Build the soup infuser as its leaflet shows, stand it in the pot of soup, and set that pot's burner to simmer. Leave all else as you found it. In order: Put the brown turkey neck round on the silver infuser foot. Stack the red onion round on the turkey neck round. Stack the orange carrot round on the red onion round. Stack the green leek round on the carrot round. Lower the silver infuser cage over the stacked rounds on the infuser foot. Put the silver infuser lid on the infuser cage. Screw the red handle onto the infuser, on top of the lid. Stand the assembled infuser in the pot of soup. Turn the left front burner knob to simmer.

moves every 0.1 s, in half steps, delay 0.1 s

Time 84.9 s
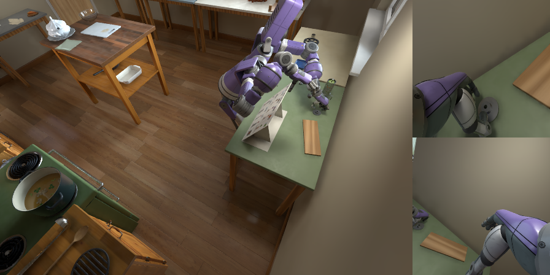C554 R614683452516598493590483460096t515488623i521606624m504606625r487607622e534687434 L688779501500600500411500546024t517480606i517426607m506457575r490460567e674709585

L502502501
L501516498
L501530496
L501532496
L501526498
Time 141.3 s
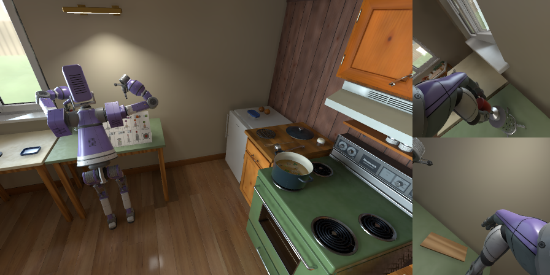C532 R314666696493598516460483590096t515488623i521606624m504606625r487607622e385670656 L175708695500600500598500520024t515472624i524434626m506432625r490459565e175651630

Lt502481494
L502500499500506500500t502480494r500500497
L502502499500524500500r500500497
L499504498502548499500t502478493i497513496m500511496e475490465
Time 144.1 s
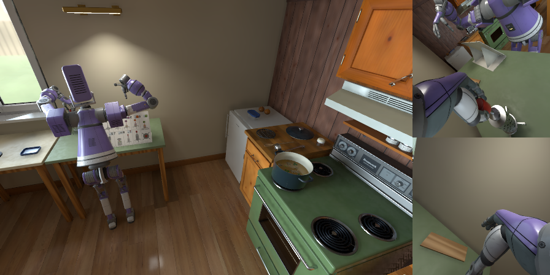C532 R314666696493598516460483590096t515488623i521606624m504606625r487607622e385670656 L173708695500600500400500506021t516472624i524437626m505436625r490457556e171668632

Lt500501500i500499500m500499500
hold
Lt500501500i500498500m499498500
Lt500501500i499498500m500498500
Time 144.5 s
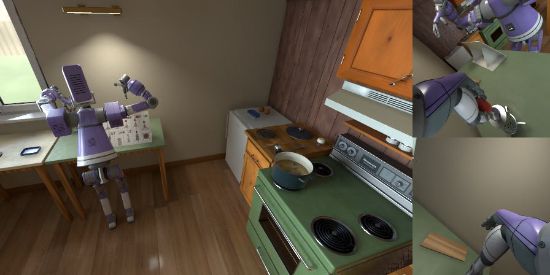C532 R314666696493598516460483590096t515488623i521606624m504606625r487607622e385670656 L174709695500600500400500506026t516475624i525434626m505434625r490457556e171668632

Lt500503500i499497500m500496500
Lt499509500i499490499m501491500r500502504
Lt499507500i499490499r500501505
Lt499504500i500494499r500501505
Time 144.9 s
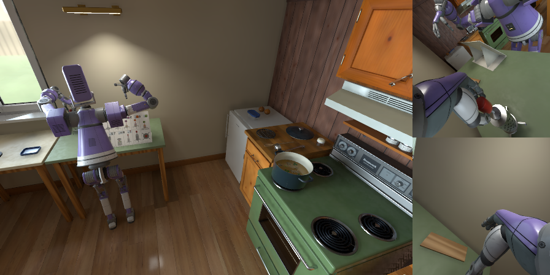C532 R314666696493598516460483590096t515488623i521606624m504606625r487607622e385670656 L174709695500600500400500506041t515481624i524425625m506426625r490459559e171668632

Li500499500r500501506
L500500500500484500500r500501505
L500500500500462500500
L498498496500436500500
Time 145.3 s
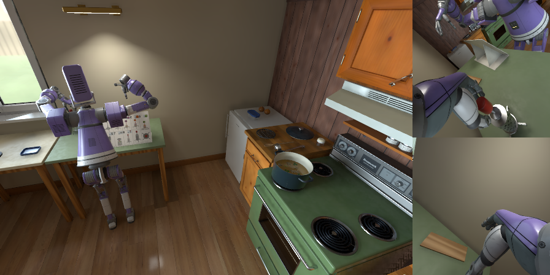C532 R314666697493598516460483590096t515488623i521606624m504606625r487607622e385670656 L174709695499600500400499493043t515482624i524424625m506425625r490460565e168668628

L500498496500414500500e438496403
L502496495502402499500
L505496496501396497500
L503496497504400498500e470478415
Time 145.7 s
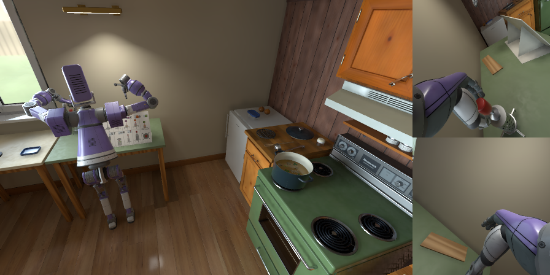C532 R314666696493598516460483590096t515488623i521606624m504606625r487607622e385670655 L174708694499600499428499430043t515482624i524424625m506425625r490460566e156667607

L502498499502404499500
L502498499502408499500
L502502499502410499500e501470478
L502500499502410499500
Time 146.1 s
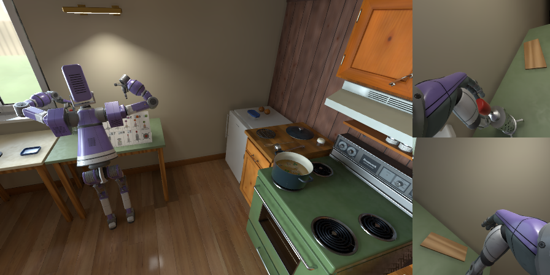C532 R314666696493598516460483590096t515488623i521606624m504606625r487607622e385670655 L174708694499600500489500401043t515482624i524424625m506425625r490460566e154661598

L502498499499406498500
L501496502500402500500e519466537
L499500503500402500500
L501500502500396500500e536466569
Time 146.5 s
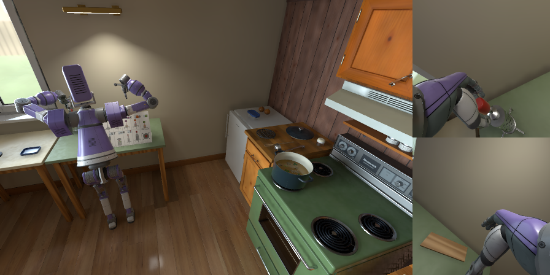C532 R314666696493598516460483590096t515488623i521606624m504606625r487607622e385670656 L174708694500600500557500418043t515482624i524424625m506425625r490460566e158654604

L501502502500396500500
L501500502501396502500e551476582
L500502500498396501500
L500500500498402501500
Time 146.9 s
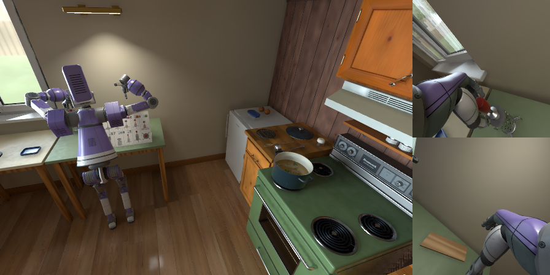C532 R314666696493598516460483590096t515488623i521606624m504606625r487607622e385669656 L174708694500600501598500481043t515482624i524424625m506425625r490460566e168649620

L503502501497420499500e545504561
L503500501497442499500
L502500499500470500500
hold
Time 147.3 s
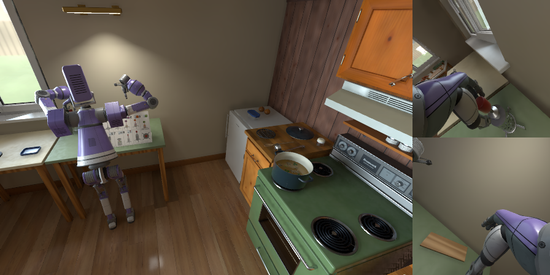C532 R314666697493598516460483590096t515488623i521606624m504606625r487607622e385670656 L175708694500600500597500524043t515482624i524424625m506425625r490460566e175650630

hold
L500500500
hold
L495500502
L490500502
